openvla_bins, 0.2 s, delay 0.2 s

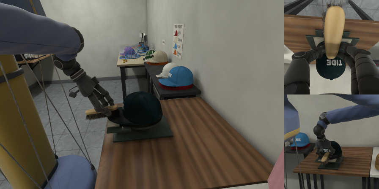R -152 65 678, 53 74 42, -11 -43 90, 31, tips 0 -27 176, 15 26 177, -15 27 178. Base. Camera 469, -3 -90 -42

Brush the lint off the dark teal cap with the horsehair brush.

127 127 132 126 128 128 27 128 128 128 128 128 128 128 128 128 128 128 128
